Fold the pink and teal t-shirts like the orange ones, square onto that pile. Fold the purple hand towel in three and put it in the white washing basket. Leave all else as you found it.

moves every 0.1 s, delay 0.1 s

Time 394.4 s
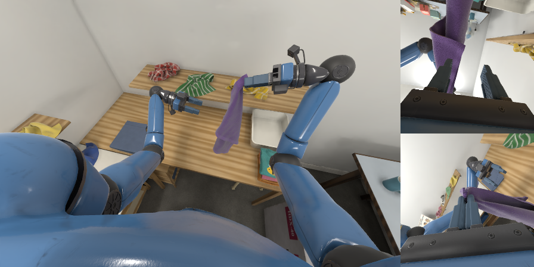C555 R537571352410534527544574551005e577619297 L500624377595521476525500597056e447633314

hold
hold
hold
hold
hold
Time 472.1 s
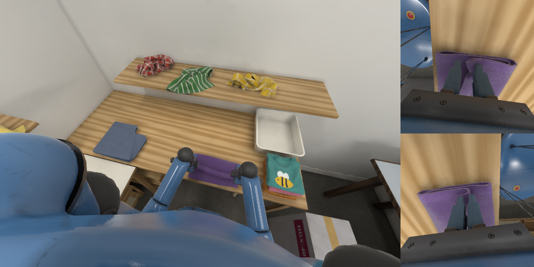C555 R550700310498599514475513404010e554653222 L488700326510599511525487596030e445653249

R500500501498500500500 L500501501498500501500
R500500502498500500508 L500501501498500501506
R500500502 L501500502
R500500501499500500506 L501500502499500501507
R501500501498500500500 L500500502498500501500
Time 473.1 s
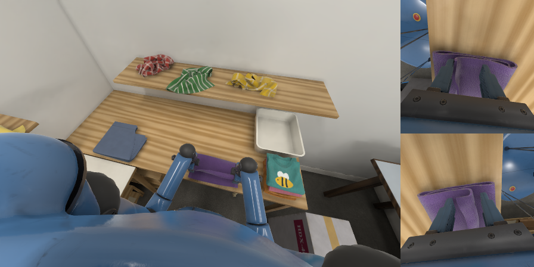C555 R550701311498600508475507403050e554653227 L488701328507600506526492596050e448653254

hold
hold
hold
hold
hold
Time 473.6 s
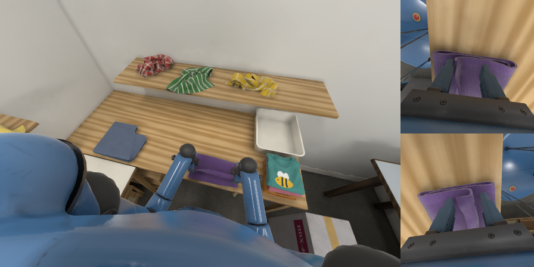C555 R550701311498600508475508403050e554653227 L488701328507600506526492596050e448653254

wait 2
R500502500498500500500 L502501499498499502500
R501504500496501500500 L504502497496499503500
R501503500495501501500 L505502496495500502500
R500502499495500501500 L505502494495500502500
R499501497 L508501492
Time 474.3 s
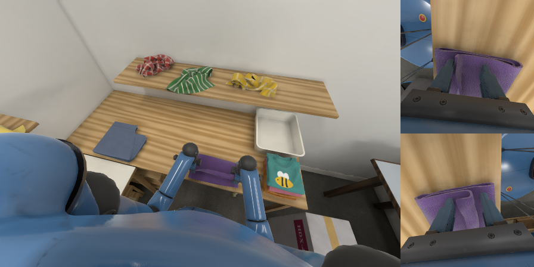C555 R550702311497600503475502403050e554653229 L490702326504600500525499597050e449653256

R499500495499500500500 L510500490
R498500493 L510500488
R498500491 L509500488
R498499491 L505500489
R498499492 L502500491
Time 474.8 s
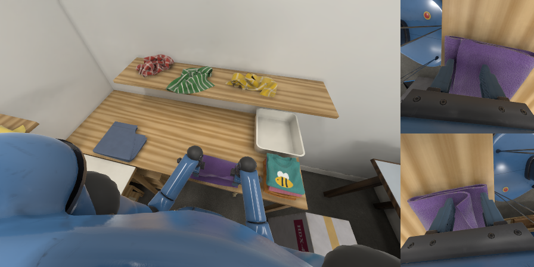C555 R549702307497600501475500403050e554653227 L495702320503600499525500597050e448653255

R497500492 L500500492
R497500492 L499500491
R497499491 L499499491
R496499490 L499499491
R496500490 L498500490
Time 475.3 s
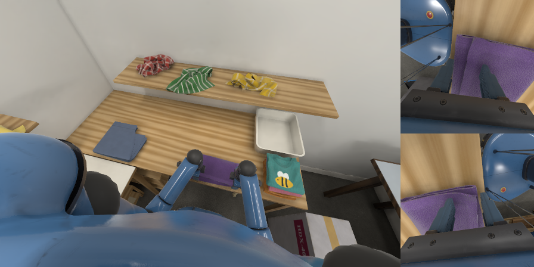C555 R548702303497600501475500403050e554653223 L495702316503600499525500597050e446653253

R496500489 L497500489
R496499489 L497499489
R497498491 L497499491
R498496493 L498496494
R499493496 L499493496
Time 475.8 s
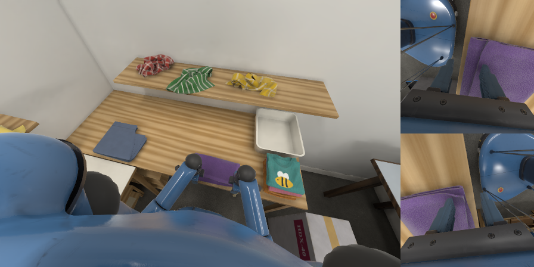C555 R546702297497600501475500403050e555652218 L493702310503600499525500597050e443652249

R500490498 L499490498
R501488498 L498488499
R501492499 L499492500
R500497499 L500497499
L500499500
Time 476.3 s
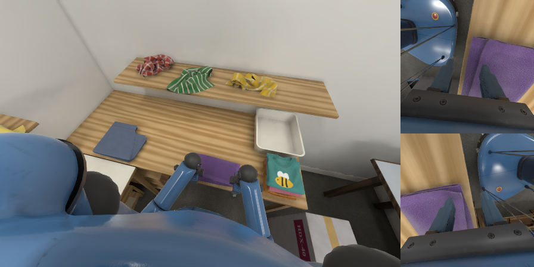C555 R546697296497600501475500403050e555652217 L492697309503600499525500597050e442652248

hold
hold
hold
R500498504500507500500 L497495505502499498500
R501496507500514500500 L494491510504499496500
R501495508500516500500 L494489512505499496500
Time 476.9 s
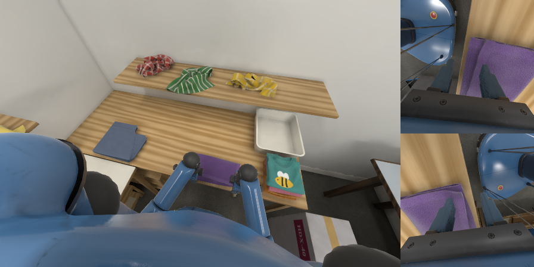C555 R546696298497600501465500406050e554652219 L491695312506600502524497597050e442652247

R501496508500516500500 L494488512505499496500
R501497508500515500500 L493488512505499496500
R501497508500515500500 L494488512505499496500
R501497507500516500500 L494487512505498496500
R501498507500516500500 L494487513505498496500
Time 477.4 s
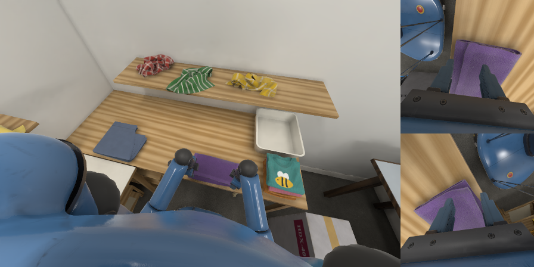C555 R547694302497600502441500419050e554653222 L488689318513599511522487597050e442652245

R501498508500516500500 L494487513505499496500
R501498508500516500503 L494486513505499496500
R501499508500515500500 L494486513505499496500
R501500507500515500500 L495486514505499496500
R500500507500516500500 L495485514505498496500
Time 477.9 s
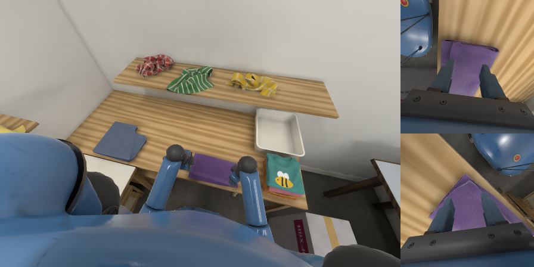C555 R547694306498600502418500443053e554653227 L485681326521595521517475595050e444652244

R500500508499516500500 L495484514506498495500
R501501508499515500500 L495484515506498495500
R501501508499515500500 L494484515505498495500
R500502509500516500500 L494483516505498495500
R500503509500516499500 L495482516505498495500
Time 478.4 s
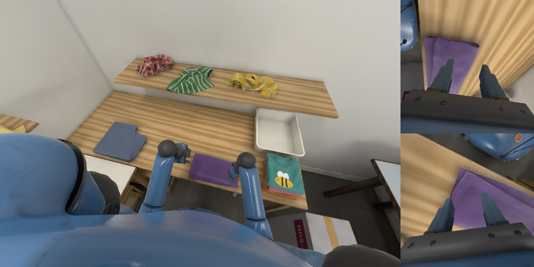C555 R547694310498600502405499468053e554653231 L482673333529591530511465593050e446652245

R500502508499516499500 L495482516505498496500
R500502507499516500500 L495482516506498496500
R501504507500515500500 L495482515506498495500
R501504507500515500500 L495483514505499495500
R500504505499516500500 L496484513505499495500
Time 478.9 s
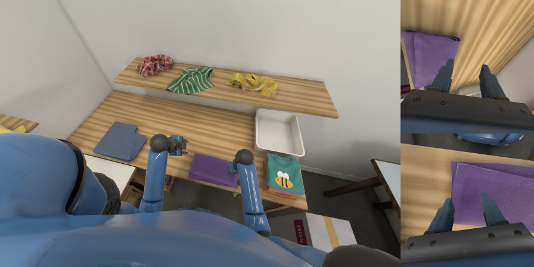C555 R548697315500600501400500501053e553653236 L479662343536584541504454589050e448653250

R500504504499515500500 L496484513505498495500
R501505503500511500500 L496484512505498495500
R501506503500508500500 L496485510504498496500
R500508502500507500500 L497486509504498496500
R500508502500506500500 L497487508504498496500
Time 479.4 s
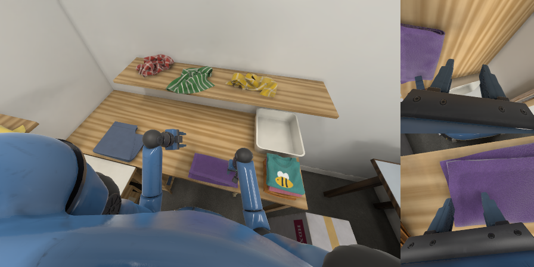C555 R548700317500600500402500522053e553653238 L477653349542576549497447585050e449653254

R500505501500504500500 L498492505
hold
hold
hold
R500503499
R501505499
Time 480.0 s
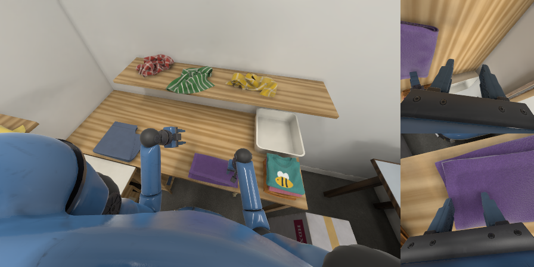C555 R548701317500600500403500525053e553653238 L476651350543575551495445584050e449653255

R501506500500499499500
R500506500
hold
hold
hold
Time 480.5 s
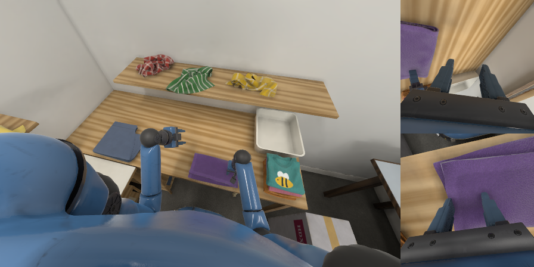C555 R548704317501600500403501524053e553653238 L476651350543575551495445584050e449653255

R500501500
R500503500
R500504500
R500503500
hold
hold
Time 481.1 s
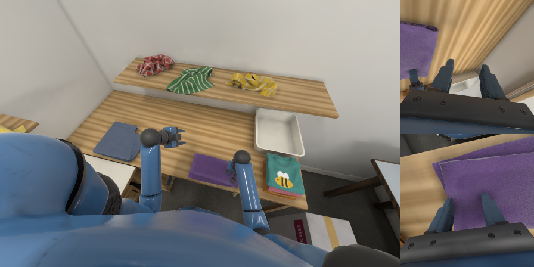C555 R548705317501600500403501524053e553653238 L476651350543575551495445584050e449653255

hold
R500502500
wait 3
R500502500
R499502500500500500495
R498502500
R498503501
R497503501
R497502501
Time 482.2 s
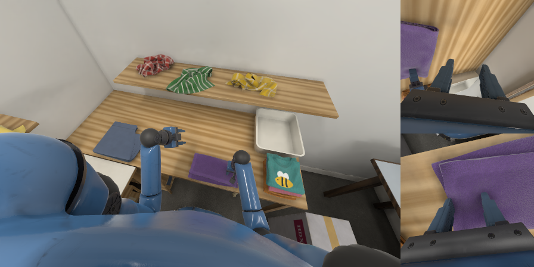C555 R548706317501600500403501525053e553653238 L476651350543575551495445584050e449653255

R497502500500500500495
R497502500
R497503500500500500495
R497503501
R497502501500500500495
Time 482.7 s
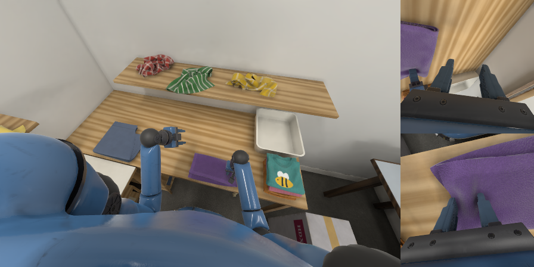C555 R546706318501600500403501525039e553653238 L476651350543575551495445584050e449653255

R496502501
R497503500500500500495
R497503500
R497502500500500500495
R497503500
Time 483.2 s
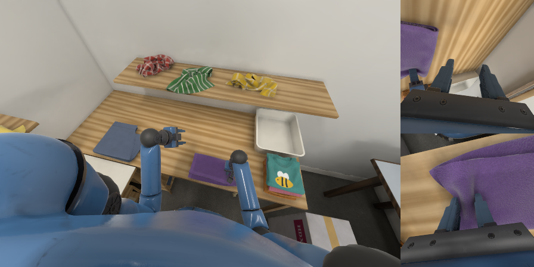C555 R545706318501600501403501525030e553653238 L476651350543575551495445584050e449653255

R497503500499500501495
R497503500
R498503500500500500495
hold
R499502500500500500495
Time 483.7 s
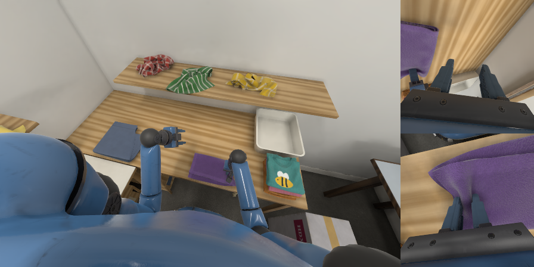C555 R544706318501600500403501525021e553653239 L476651350543575551495445584050e449653255

hold
R500503500
R500503500500500500495
hold
R500503499500500500505
hold
R500503500499500500505
hold
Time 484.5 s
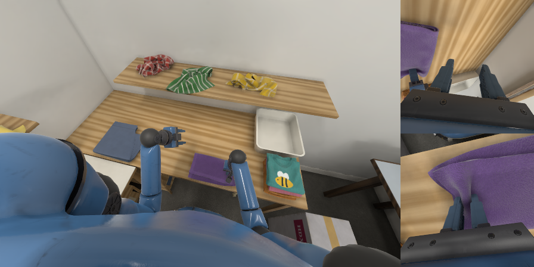C555 R543705319501600501403501525018e553653239 L476651350543575551495445584050e449653255

hold
R500497500500499499505
R500493500501498498500
R500491500501498497505
R500488500500498497500
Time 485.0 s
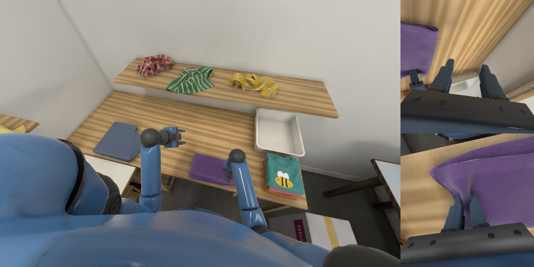C555 R543704319502600501403502523017e552653239 L476651350543575551495445584050e449653255

R499484502502496494505
R499481502504494491500
R498479503505494490505
R498477504505494490500
R498475505505493491500
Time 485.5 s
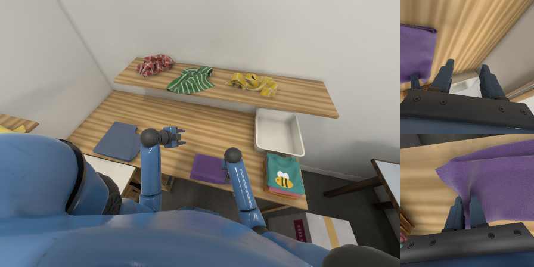C555 R543694320517598508402515515015e551653239 L476651350543575551495445584050e449653255

R498473506504493491500
R498471507504493490500
R497471507505494490500
R498481504503496494500
hold
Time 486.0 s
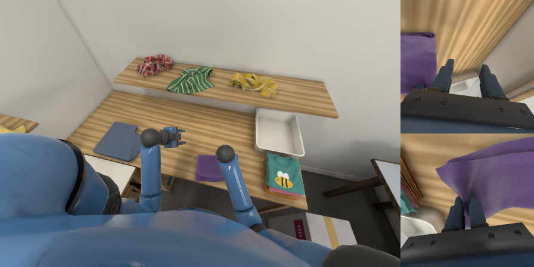C555 R541680323531593518405530506015e549652241 L476651350543575551495445584050e449653255

hold
hold
hold
hold
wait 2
R499488503502495496500
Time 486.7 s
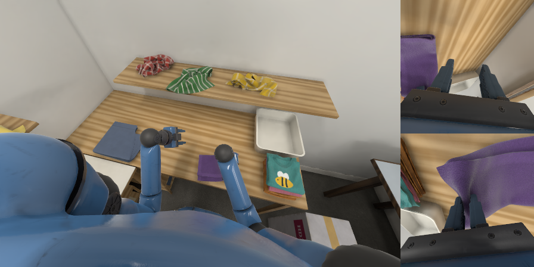C555 R541678323532593519405531504015e549652242 L476651350543575551495445584050e449653255

R498477505504491492500
R497473506504489491500
R498474506504489491505
R499475506504489492500
R500475507504489492500
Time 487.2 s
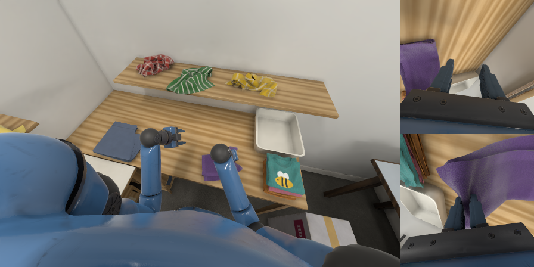C555 R540666326540586531411544491015e547652243 L476651350543575551495445584050e449653255

R501476507504489491500
R501477507504489491500
R501477507504489492500
R501477507504489492500
R502478508504489491500
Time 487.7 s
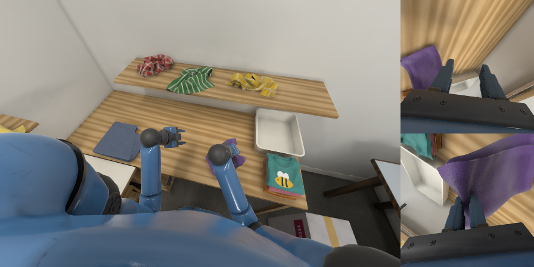C555 R541653330544577546422559477015e546652244 L476651350543575551495445584050e449653255

R502479508504490491500
R503479507503490493500
R505479507502490494500
R507479508502490494500
R509479508502491494500
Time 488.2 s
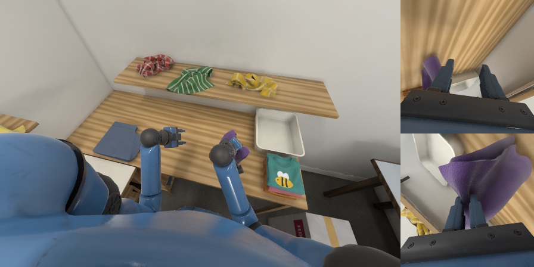C555 R542642334544569558436569467015e546652244 L476651350543575551495445584050e449653255

R511480508502491495505
R512480508502490495500
R514481507502490494500
R516482507502491494500
R516483507502491494500
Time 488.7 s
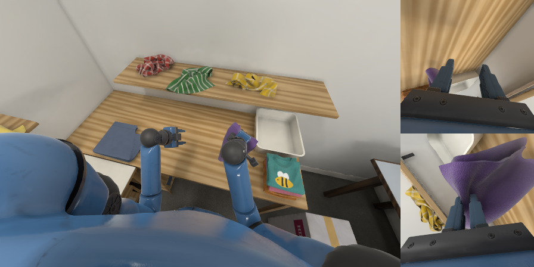C555 R549631338539562568450576459015e547651246 L476651350543575551495445584050e449653255

R516483507502491495500
R516485507502490495500
R516487506502491494500
R517488505502493495500
R518488505501494496500
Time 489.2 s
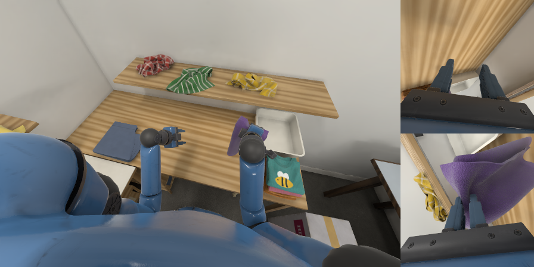C555 R559622342532555577468583454015e550651247 L476651350543575551495445584050e449653255

R520488506501494497500
R521489506501495497500
R522490505501495496500
R523491504501495496505
R522492503501495497500
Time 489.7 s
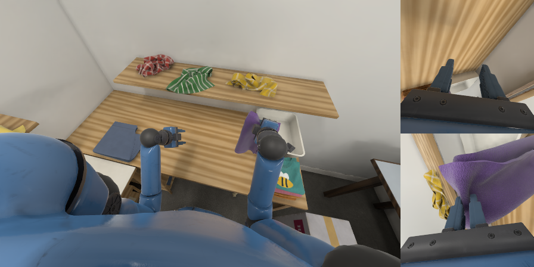C555 R569617345527553580477585452015e553651251 L476651350543575551495445584050e449653255

R520492503501495497500
R517494503501495497500
R514496502501495497500
R511497502501497498500
R509497501
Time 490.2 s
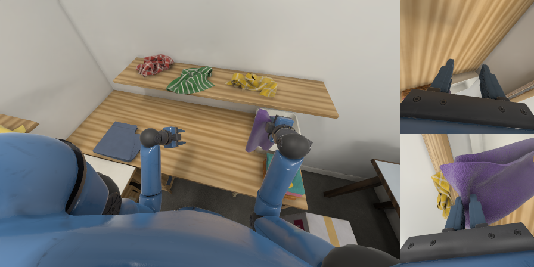C555 R579614347522550584487587452014e558650253 L476651350543575551495445584050e449653255

R507498501
R505499501
hold
R501499500
hold
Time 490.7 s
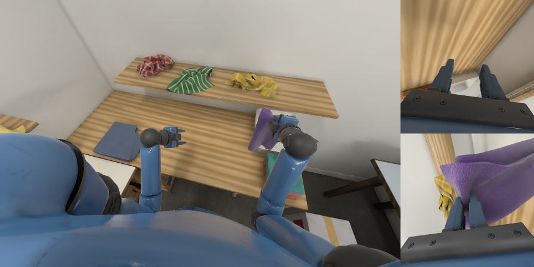C555 R583613347522550584488587452014e559650254 L476651350543575551495445584050e449653255

hold
hold
hold
hold
hold
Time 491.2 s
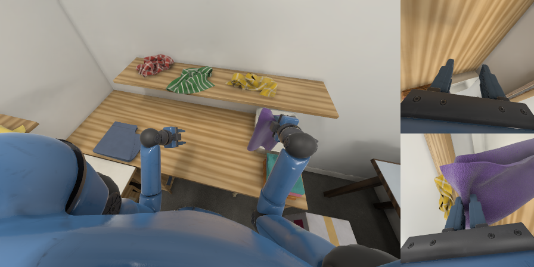C555 R583613347522550584488587452014e559650254 L476651350543575551495445584050e449653255

hold
hold
hold
hold
hold
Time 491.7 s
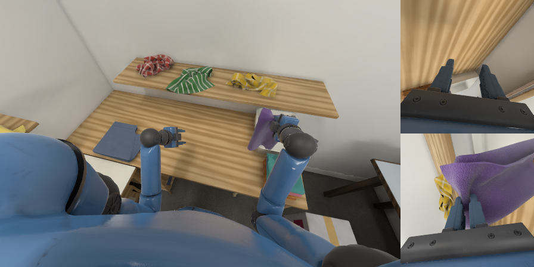C555 R583613347522550584488587452014e559650254 L476651350543575551495445584050e449653255

hold
hold
hold
hold
hold
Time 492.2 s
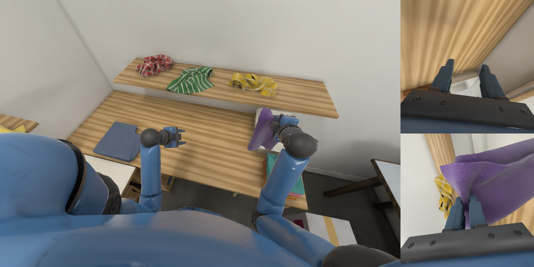C555 R583613347522550584488587452014e559650254 L476651350543575551495445584050e449653255

hold
hold
hold
hold
hold
hold
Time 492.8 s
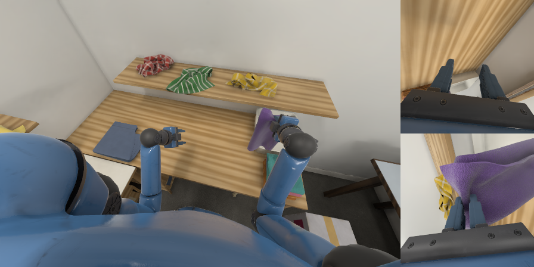C555 R583613347522550584488587452014e559650254 L476651350543575551495445584050e449653255

hold
hold
hold
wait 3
B500499500
B503491500
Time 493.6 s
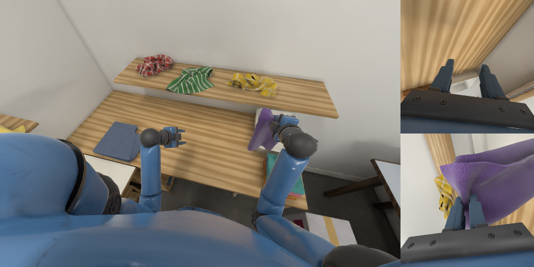C555 R583613347522550584488587452014e560650254 L476651350543575551495445584050e449653255

B508477500
B514463501
B517453501
B519448500
B518448500
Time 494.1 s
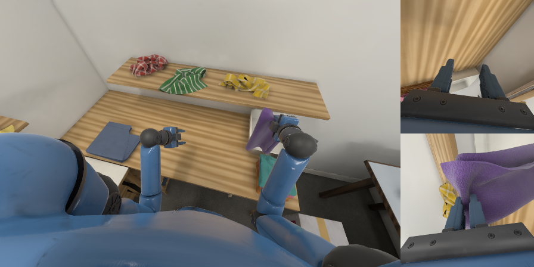C555 R583613347522550584488587452014e563650254 L477651350543574551495445584050e453653255

B516454500
B512465501
B508479501
hold
hold
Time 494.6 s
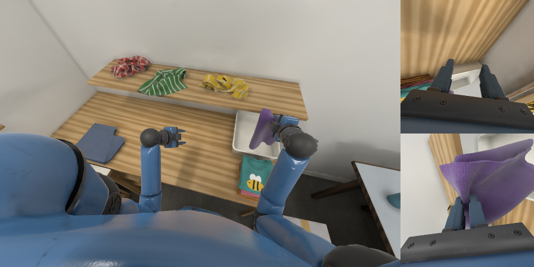C555 R582613347522550584487587452014e557650254 L476651350542575551495445584050e447653255

hold
hold
hold
hold
hold
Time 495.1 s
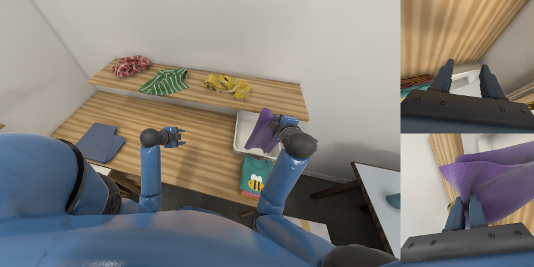C555 R583613347522550584488587452014e560650254 L477651350543574551495445584050e450653255

hold
hold
hold
hold
hold
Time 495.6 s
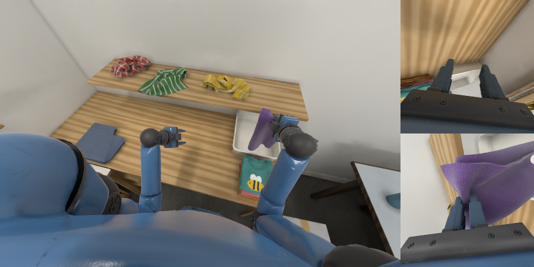C555 R583613347522550584488587452014e560650254 L477651350543575551495445584050e449653255

hold
hold
hold
hold
hold
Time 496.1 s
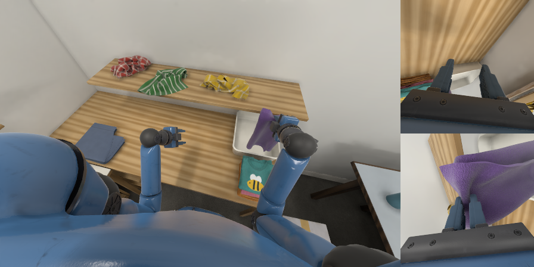C555 R583613347522550584488587452014e559650254 L476651350543575551495445584050e449653255

R501500502500503500500
R502500505500507500500
R501500506500508500500
R501501506500508500500
R501501506500508500500
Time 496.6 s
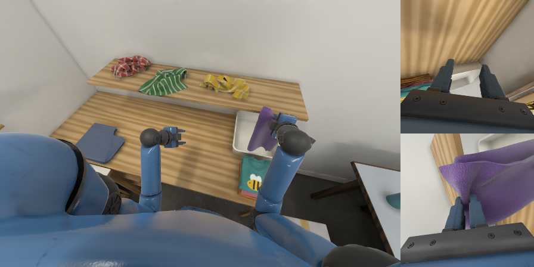C555 R583613349529550582483587453014e558649256 L476651350542575551495445584050e449653255

R501500505500508500500
R502500505500508500500
R501500505500508500500
hold
R500499501
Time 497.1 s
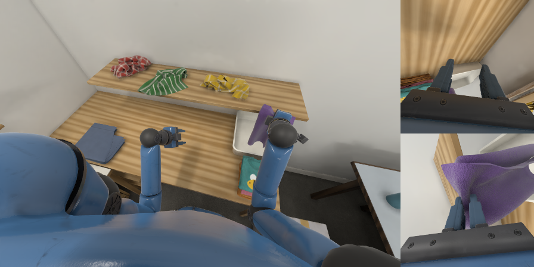C555 R584614352541550576476587456014e556648260 L476651350542575551495445584050e449653255

hold
hold
hold
R500500499 L500500500
R500504500e500504500 L500504500e500504500
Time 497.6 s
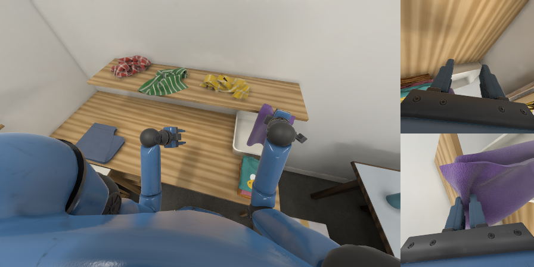C555 R584614353541550576476587456014e556648260 L476651350543575551495445584050e449653255

R500511500e500512501 L500512500e500512500
R500519500e500519500 L500519500e500519499
R500524500e499522497 L500524500e500521498
R500525500e499522496 L500525500e500521497
R500523499e499521498 L500522499e500520498
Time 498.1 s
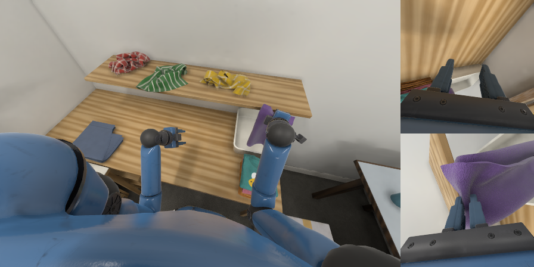C555 R584615353541550576476587456014e556650258 L476653350543575551495445584050e449654253

R500520499e500520500 L500519499e500520500
R500519500e500520501 L500519500e500520501
R500519500e500520501 L500520500e500520501
R500516500e500519504 L500517500e500520503
R500509500e500514507 L500509500e500517505
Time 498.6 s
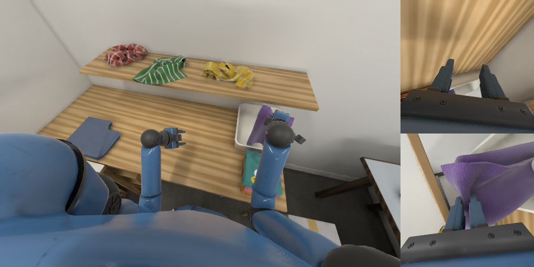C555 R584615353541550576476587456014e556649258 L476653350543575551495445584050e449653253

hold
hold
hold
hold
hold
